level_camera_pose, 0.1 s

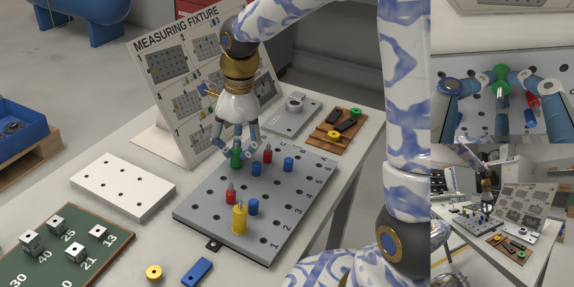R 40 531 692, -1 100 -1, 93 1 37, 18, tips 0 -18 147, 13 7 146, -16 9 146. Base. Camera 593, 0 60 80, 100 1 0
R510633423499600499593501537018t500500500i500500500m500500500 B500500500

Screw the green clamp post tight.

R510633423500600500600500490003t500522489i474491483m523481482
